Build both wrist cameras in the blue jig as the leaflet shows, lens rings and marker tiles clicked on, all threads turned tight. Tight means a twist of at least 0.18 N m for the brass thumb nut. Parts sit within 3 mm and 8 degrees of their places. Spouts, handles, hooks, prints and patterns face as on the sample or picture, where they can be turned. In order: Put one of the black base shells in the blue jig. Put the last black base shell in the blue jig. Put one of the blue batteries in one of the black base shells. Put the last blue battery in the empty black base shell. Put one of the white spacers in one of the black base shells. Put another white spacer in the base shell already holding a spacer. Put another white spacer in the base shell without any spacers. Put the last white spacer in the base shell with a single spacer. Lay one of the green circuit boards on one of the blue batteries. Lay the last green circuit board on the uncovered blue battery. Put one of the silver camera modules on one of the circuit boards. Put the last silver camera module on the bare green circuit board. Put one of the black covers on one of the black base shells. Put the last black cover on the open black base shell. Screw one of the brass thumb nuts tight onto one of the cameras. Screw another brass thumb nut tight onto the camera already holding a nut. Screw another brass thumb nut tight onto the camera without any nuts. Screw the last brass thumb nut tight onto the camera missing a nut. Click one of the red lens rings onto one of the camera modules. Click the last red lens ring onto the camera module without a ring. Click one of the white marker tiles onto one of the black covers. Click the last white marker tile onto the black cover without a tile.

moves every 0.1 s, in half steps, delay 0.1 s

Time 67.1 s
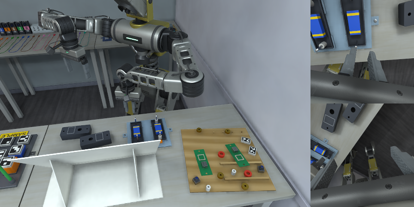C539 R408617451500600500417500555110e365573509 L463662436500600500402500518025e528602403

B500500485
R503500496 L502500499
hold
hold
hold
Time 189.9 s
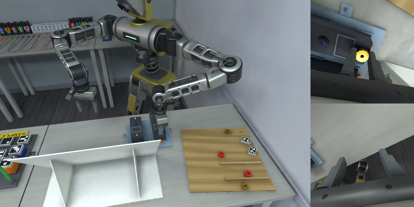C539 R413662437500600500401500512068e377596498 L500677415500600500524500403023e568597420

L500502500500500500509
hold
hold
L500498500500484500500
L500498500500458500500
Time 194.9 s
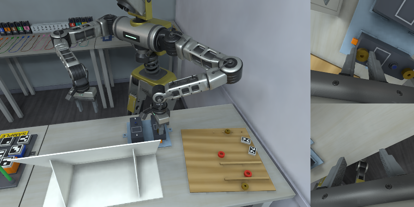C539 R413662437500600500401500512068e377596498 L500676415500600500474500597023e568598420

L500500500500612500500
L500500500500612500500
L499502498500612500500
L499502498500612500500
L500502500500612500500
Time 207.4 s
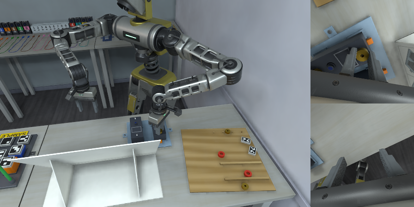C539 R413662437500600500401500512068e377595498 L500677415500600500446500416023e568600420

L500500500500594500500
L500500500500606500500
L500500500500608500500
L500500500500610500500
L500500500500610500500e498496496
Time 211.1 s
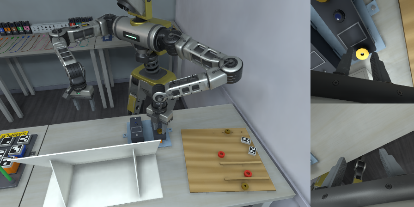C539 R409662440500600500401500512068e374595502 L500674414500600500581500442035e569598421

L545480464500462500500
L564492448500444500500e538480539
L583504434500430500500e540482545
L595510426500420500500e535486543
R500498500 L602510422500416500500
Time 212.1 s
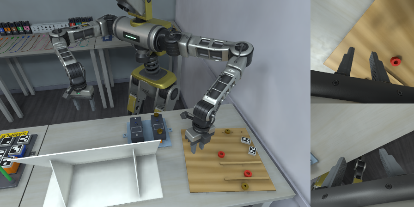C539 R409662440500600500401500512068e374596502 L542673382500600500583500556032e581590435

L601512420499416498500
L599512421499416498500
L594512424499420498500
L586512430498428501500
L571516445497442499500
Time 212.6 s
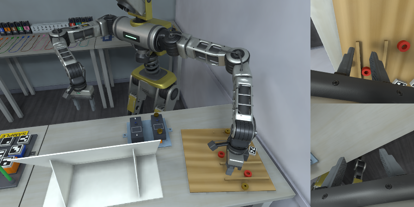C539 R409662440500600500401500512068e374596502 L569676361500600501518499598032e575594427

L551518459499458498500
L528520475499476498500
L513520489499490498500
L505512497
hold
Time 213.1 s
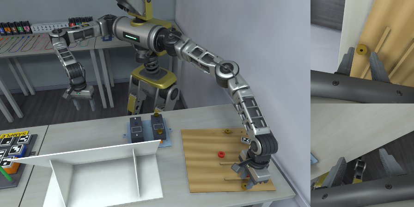C539 R409662440500600500401500512068e374596502 L581681351500600500484500599032e565602418

L500500500500500500500
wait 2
L497502499500490500504
L499506498500480500500
L499508498500468500500
L499508498500458500500
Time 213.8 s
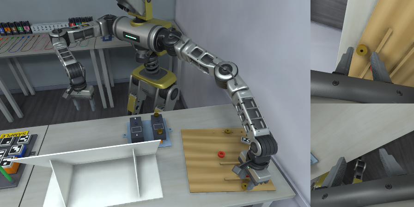C539 R409662440500600500401500512068e374596502 L581682351500600500476500597036e564603417

L501510497500454500500
L502512499500456500500
L499516498500464500500
L499522498500474500500
L500526500500486500500
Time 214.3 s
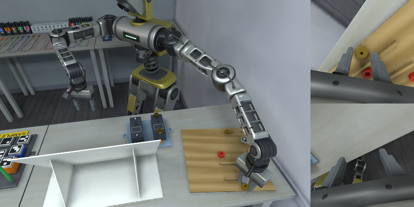C539 R409662440500600500401500512068e374596502 L581685351500600500441500581036e562605416

L500522500
L500512500
L500504500500500500475
hold
hold
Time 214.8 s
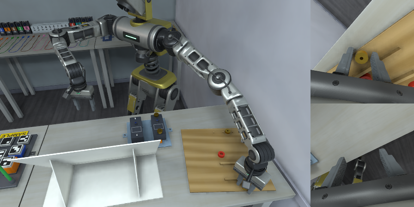C539 R409662440500600500401500512068e374596502 L581689351500600500436500577025e559609415

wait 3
L500498500
L500490500
L499480503
L489464510500496500500
L476454519501490502500
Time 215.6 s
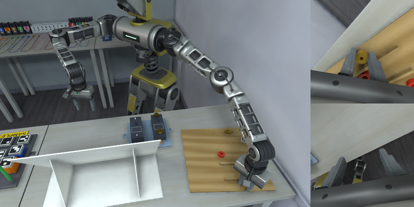C539 R409662440500600500401500512068e374596502 L580687351501600500436500577025e561607416

L457458535501482502500
L439470548500476500500
L424478558500472500500
L411484567501466502500
L402488576501462502500
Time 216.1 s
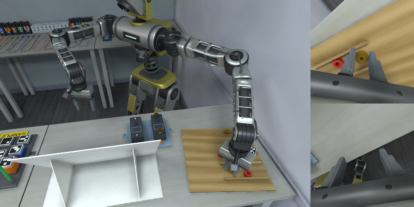C539 R409662440500600500401500512068e374596502 L566677363501600499422501562025e575594427

L401488579501462502500e524486530
L400488577501462502500
L400488577501460502500
L401488579503460501500
L402488576503462501500
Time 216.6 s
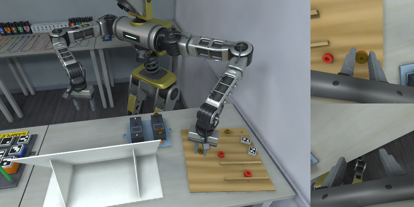C539 R409662440500600500401500512068e374596502 L539674383501600499405501530025e581590435

L402488576503462501500
L402488576501460502500
L403488578501460502500
L404488577501460502500
L403488575500460500500
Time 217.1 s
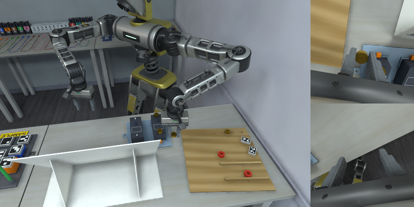C539 R409662440500600500401500512068e374596502 L513671404500600500400500495025e577592430

L403488575502462499500
L403488575503462501500
L403486575501460502500e410538436
L403488575500460500500
L406492572500462500500
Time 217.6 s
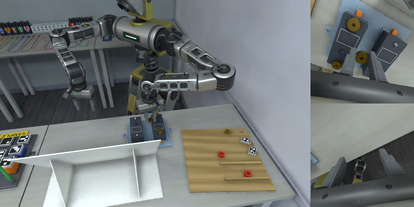C539 R409662440500600500401500512068e374596502 L487667424500600500408500461025e560602414

L420504564501466502500
L437518549501474502500
L460526531500484500500
L482526513500492500500
L496520504
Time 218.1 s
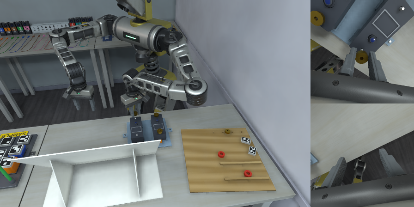C539 R409662440500600500401500512068e374596502 L470670437501600500420500441025e535612405

hold
hold
hold
L502502499500494500500
L502502499500486500500
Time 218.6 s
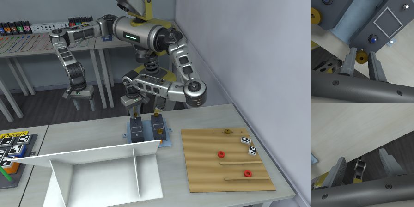C539 R409662440500600500401500512068e374596502 L470672438500600500420500440025e534614405

L502504499500484500500
L500504500500486500500
L500506500500490500500
L500508500
L500510500
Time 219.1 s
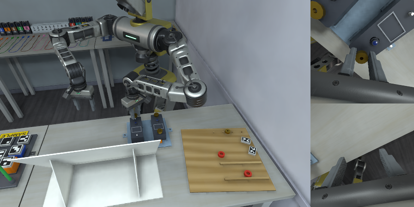C539 R409662440500600500401500512068e374596502 L470674438500600500428500431025e535615406

L500510500
L500510500
L500510500500506500500
L499506498500532500500e496492497
L496502497500562500500
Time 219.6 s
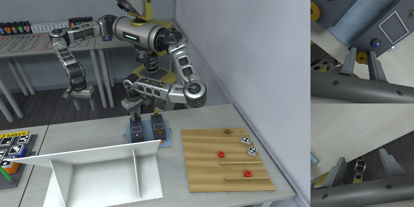C539 R409662440500600500401500512068e374596502 L470676438500600500425500434025e535616406

L496502497500590500500
L495502498500608500500
L495502498500616500500e490484494
L496502500500616500500
L496502502500616500500
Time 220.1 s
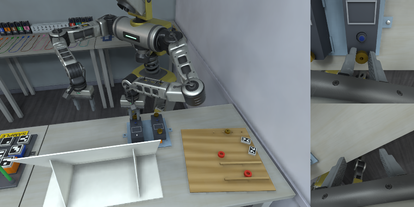C539 R409662440500600500401500512068e374596502 L469676437500600500402500519025e532613405

L496502502500618500500
L497502504500618500500e488484495
L497502504500616500500
L500502504500616500500
L500502504500618500500
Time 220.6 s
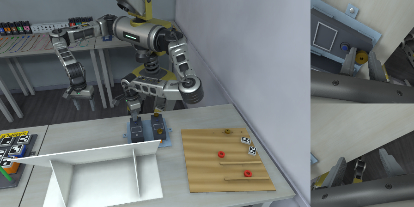C539 R409662440500600500401500512068e374596502 L468676438500600500471500596025e530609403

L502502504500618500500e491480496
L502502504500618500500
L504502503500616500500
L504502503500616500500
L505502502500618500500
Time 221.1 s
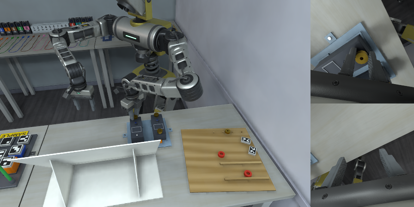C539 R409662440500600500401500512068e374596502 L468676440500600500571500570025e528605402

L504502500500618500500e496482497
L506502499498616501500
L505502497498616501500
L505502497500616500500e495478498
L504502496500618500500
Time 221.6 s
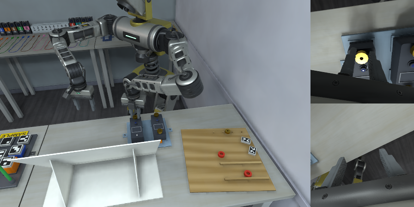C539 R409662440500600500401500512068e374596502 L469676440500600500595500470025e527601402

L504502494498618501500
L504502494498616501500
L502502495500616500500
L501502493500614500500
L499502494498600501500e495484498
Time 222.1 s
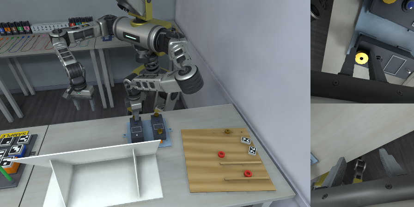C539 R409662440500600500401500512068e374596502 L470676439500600501518500402025e527596401

L500502496498580501500
L498502496500546500500
L499502498
hold
hold
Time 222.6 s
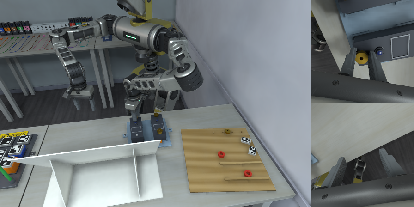C539 R409662440500600500401500512068e374595502 L470676438500600501470500405025e526593401

L500502500500500500510
L500502500500500500507
hold
hold
L498500501500484500500
L498500501500460500500
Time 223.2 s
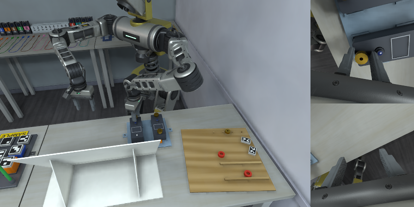C539 R409662440500600500401500512068e374595502 L470677438500600501470501405032e526593401

L496498500500432500500
L496498500500408500500e498508501
L496498502500394500500
L496498502500392500500
L498498501500392500500
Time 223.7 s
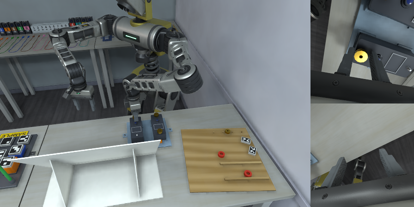C539 R409662440500600500401500512068e374596502 L469676438500600500536500407032e526596401

L499500498499390498500
L500500500500390500500
L500500500500390500500e504512503
L500500500500392500500
L498500501500392500500
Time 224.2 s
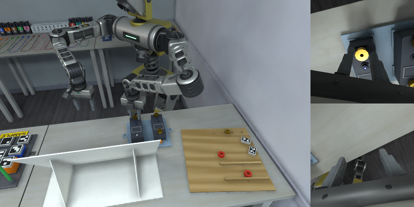C539 R409662440500600500401500512068e374595502 L469676438500600500598500481032e528600402

L500502500500390500500
L500500500500390500500e503508501
L500500500500392500500
L500500500500392500500
L500500500500392500500
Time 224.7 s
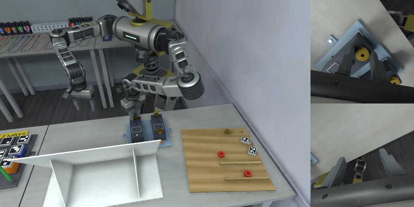C539 R409662440500600500401500512068e374596502 L469676438500600500568500573032e529603402

L500500500500390500500
L500500500500390500500
L500500500500392500500e504510503
L500500500500392500500
L500500500500390500500
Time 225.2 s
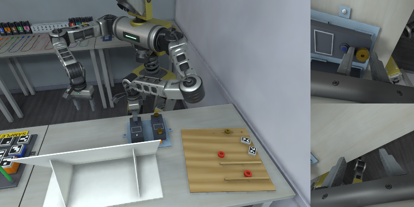C539 R409662440500600500401500512068e374595502 L469676438500600500474500596032e530608403

L500502500500390500500
L500500500500392500500e504512503
L500500500500398500500
L500500500500410500500
L500500500500428500500
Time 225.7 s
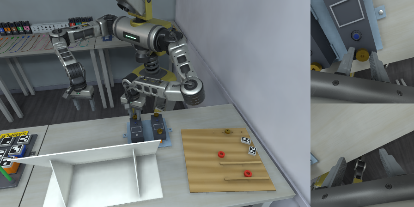C539 R409662440500600500401500512068e374596502 L469676438501600500405501530032e532612404

L500500500500452500500
L500500500500474500479
hold
L500500500500498500500
hold
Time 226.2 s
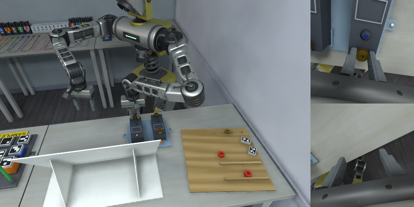C539 R409662440500600500401500512068e374596502 L469676438501600500400501491023e532613405

L500500500500514500500e498490496
L500500500500540500500
L500500500500570500500
L500500500500596500500
L500500500500610500500
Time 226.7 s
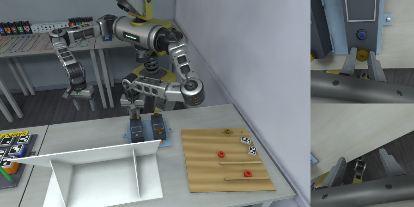C539 R409662440500600500401500512068e374596502 L469676438500600500402500519023e532612404

L500500500500614500500e496484496
L500502500500616500500
L500502500500616500500
L502502499500614500500e496482496
L502502499500614500500
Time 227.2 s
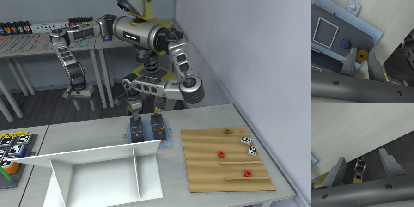C539 R409662440500600500401500512068e374596502 L469676439500600500468500595023e530608403

L501502497500616500500
L501502497500616500500
L501502497500614500500e492480497
L501502497500614500500
L501502497500614500500
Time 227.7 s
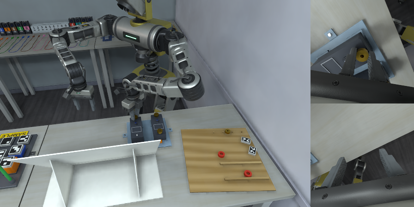C539 R409662440500600500401500512068e374596502 L469676439500600500567500574023e529604402

L501502497500614500500
L500502496500616500500
L500502496498616501500e488480499
L501502497498614501500
L501502497498614501500
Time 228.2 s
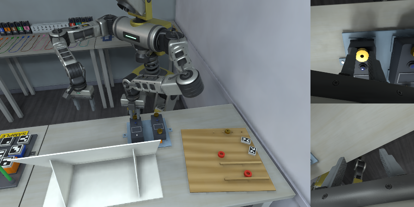C539 R409662440500600500401500512068e374596502 L469676439500600501597500476023e527599402

L499502498498616501500
L499502498498616501500
L499502498498614501500
L499502498500614500500e487482497
L499502498500606500500
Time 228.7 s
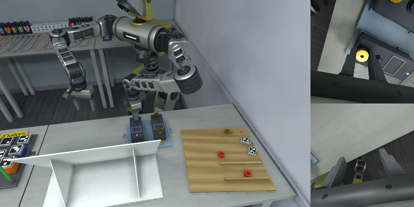C539 R409662440500600500401500512068e374596502 L469676439500600500526500404023e525596401

L499502498500592500500
L499502498500562500500
L500502500500528500500
hold
hold
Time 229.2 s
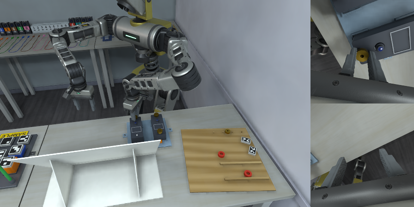C539 R409662440500600500401500512068e374595502 L469676439500600500459500409023e524592401

L500502500500500500510
L500502500500500500508
hold
hold
L498500501500494500500
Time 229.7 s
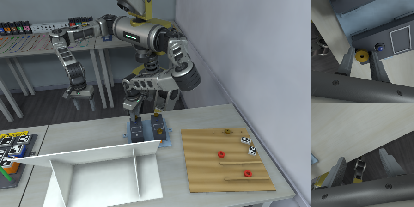C539 R409662440500600500401500512068e374595502 L469677439500600500458500409031e524592401

L498500501500472500500
L500500500500444500500
L502500499500414500500e504508500
L500498500500394500500
L500498500500384500500
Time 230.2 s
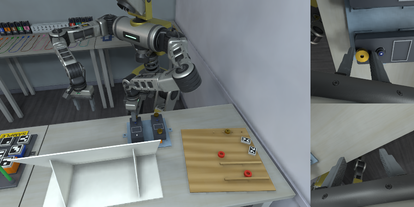C539 R409662440500600500401500512068e374595502 L469677439500600500496500400031e524594401

L500500500500382500500
L499500498500382500500
L499500498500380500500e507512501
L500500500500380500500
L501500502500382500500
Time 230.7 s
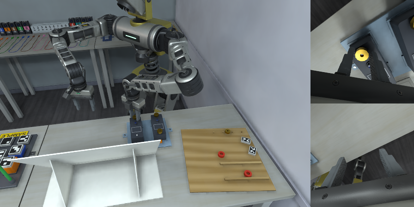C539 R409662440500600500401500512068e374595502 L469676438500600500587500451031e527598401

L501500502500382500500
L500500500500382500500
L500500500500382500500e504514503
L500500500500382500500
L500500500500380500500
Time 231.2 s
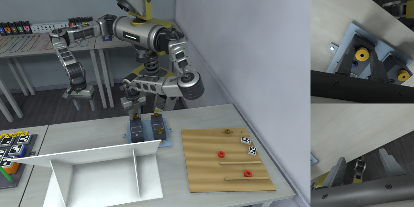C539 R409662440500600500401500512068e374596502 L469676439500600500584500555031e529603402

L500500500502380499500e504512503
L500500500502382499500
L500500500500382500500
L500502500500382500500
L500500500500382500500e504512503
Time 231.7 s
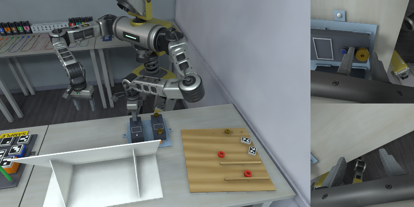C539 R409662440500600500401500512068e374596502 L469676439500600500488500599031e530607403

L500500500500382500500
L500500500500380500500
L500500500500380500500
L500500500500384500500e504512504
L500500500500398500500
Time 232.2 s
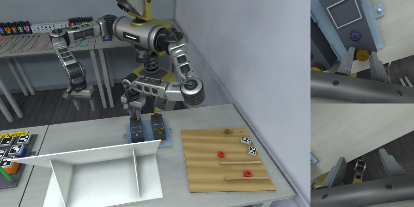C539 R409662440500600500401500512068e374596502 L469676439500600500406500534031e532612404

L500500500500416500500
L500500500500440500500
L500500500500462500480
L500500500500482500500
hold
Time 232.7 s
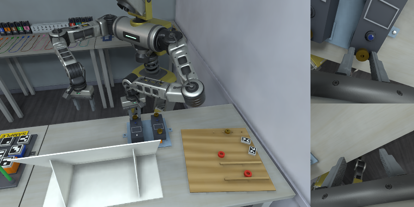C539 R409662440500600500401500512068e374595502 L469676439500600500406500467024e533614405

hold
L500500500500506500500
L500500500500528500500
L500502500500554500500e496488496
L500502500500582500500
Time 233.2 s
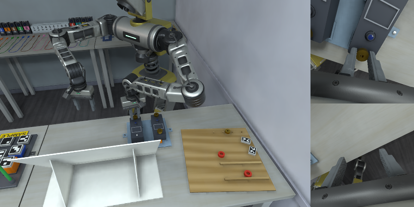C539 R409662440500600500401500512068e374595502 L469676439500600500404500473023e533614405

L500502500500602500500
L500502500500610500500
L500502500500612500500e493482495
L500502500500612500500
L500502500500612500500
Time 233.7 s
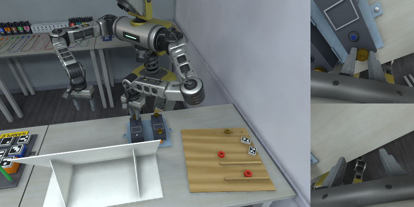C539 R409662440500600500401500512068e374596502 L469676439500600500419500559023e531610404

L502502499500612500500
L502502499500612500500
L502502499500612500500e494482496
L499502498500612500500
L499502498500612500500
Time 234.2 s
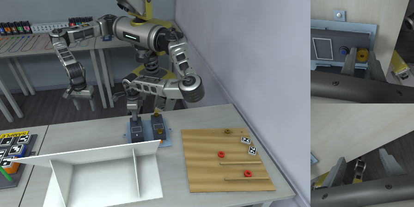C539 R409662440500600500401500512068e374596502 L469676439500600500510500599023e530606403

L499502498500610500500
L501502497500610500500e494480496
L501502497500612500500
L501502497500612500500
L499502498500612500500
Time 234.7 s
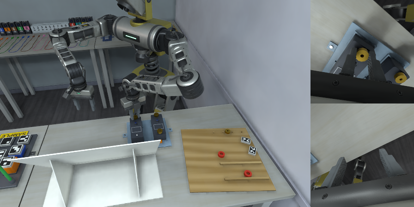C539 R409662440500600500401500512068e374596502 L469676439500600500591500542023e528602402

L499502498500612500500
L499502498500612500500e490482498
L501502497500612500500
L499502498500612500500
L499502498500612500500
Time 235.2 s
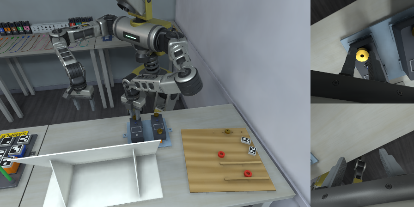C539 R409662440500600500401500512068e374596502 L469676439500600500582500443023e526598401

L499502498500612500500e490482498
L499504498500612500500
L499504498500608500500
L499504498500596500500
L499504498500578500500
